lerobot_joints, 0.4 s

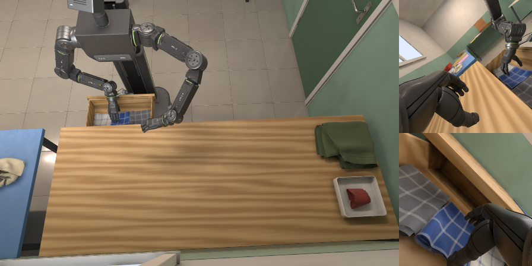R joints -5 33 -66 118 -35 -71 77, 285 -69 698, 13 1 -99, 99 3 13, 74, tips 13 -4 104, 18 83 105, 3 82 105, -11 83 102, -23 82 89. L joints 97 57 -126 94 -16 45 79, 477 181 915, 1 -34 -94, -3 94 -35, 44, tips 12 -11 104, 18 -67 105, 3 -68 105, -11 -68 102, -24 -70 91. Torso joints 724. Base. Camera 1063 432 2217, -38 2 -92, 5 100 0
{"right_j1.pos": -4.9, "right_j2.pos": 32.6, "right_j3.pos": -65.9, "right_j4.pos": 117.7, "right_j5.pos": -35.0, "right_j6.pos": -71.0, "right_j7.pos": 76.6, "right_grip.pos": 92, "right_thumb_x.pos": 12.8, "right_thumb_y.pos": -3.8, "right_thumb_z.pos": 104.5, "right_index_x.pos": 17.9, "right_index_y.pos": 82.8, "right_index_z.pos": 105.3, "right_middle_x.pos": 3.1, "right_middle_y.pos": 82.4, "right_middle_z.pos": 105.4, "right_ring_x.pos": -10.7, "right_ring_y.pos": 83.2, "right_ring_z.pos": 102.3, "right_little_x.pos": -23.0, "right_little_y.pos": 82.4, "right_little_z.pos": 88.7, "left_j1.pos": 97.4, "left_j2.pos": 56.8, "left_j3.pos": -125.7, "left_j4.pos": 93.9, "left_j5.pos": -15.8, "left_j6.pos": 44.9, "left_j7.pos": 79.0, "left_grip.pos": 54, "left_thumb_x.pos": 12.4, "left_thumb_y.pos": -11.1, "left_thumb_z.pos": 104.4, "left_index_x.pos": 17.7, "left_index_y.pos": -67.4, "left_index_z.pos": 105.2, "left_middle_x.pos": 3.2, "left_middle_y.pos": -67.7, "left_middle_z.pos": 105.1, "left_ring_x.pos": -10.9, "left_ring_y.pos": -68.0, "left_ring_z.pos": 102.5, "left_little_x.pos": -23.6, "left_little_y.pos": -69.6, "left_little_z.pos": 91.3, "t1.pos": 723.9, "forward.pos": 0.0, "left.pos": 0.0, "turn_left.pos": 0.0}

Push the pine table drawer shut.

{"right_j1.pos": -7.7, "right_j2.pos": 34.1, "right_j3.pos": -59.3, "right_j4.pos": 128.3, "right_j5.pos": -29.9, "right_j6.pos": -71.7, "right_j7.pos": 63.4, "right_grip.pos": 93, "right_thumb_x.pos": 13.1, "right_thumb_y.pos": -4.3, "right_thumb_z.pos": 104.5, "right_index_x.pos": 17.8, "right_index_y.pos": 83.0, "right_index_z.pos": 105.3, "right_middle_x.pos": 3.2, "right_middle_y.pos": 83.0, "right_middle_z.pos": 105.3, "right_ring_x.pos": -10.6, "right_ring_y.pos": 83.8, "right_ring_z.pos": 102.3, "right_little_x.pos": -23.1, "right_little_y.pos": 83.6, "right_little_z.pos": 88.4, "left_j1.pos": 97.6, "left_j2.pos": 56.9, "left_j3.pos": -125.7, "left_j4.pos": 94.0, "left_j5.pos": -15.8, "left_j6.pos": 44.9, "left_j7.pos": 79.2, "left_grip.pos": 54, "left_thumb_x.pos": 13.2, "left_thumb_y.pos": -10.4, "left_thumb_z.pos": 104.7, "left_index_x.pos": 17.6, "left_index_y.pos": -67.6, "left_index_z.pos": 105.2, "left_middle_x.pos": 3.2, "left_middle_y.pos": -67.7, "left_middle_z.pos": 105.1, "left_ring_x.pos": -10.9, "left_ring_y.pos": -68.2, "left_ring_z.pos": 102.5, "left_little_x.pos": -23.5, "left_little_y.pos": -69.6, "left_little_z.pos": 91.2, "t1.pos": 722.9, "forward.pos": 0.2, "left.pos": 0.0, "turn_left.pos": 0.0}
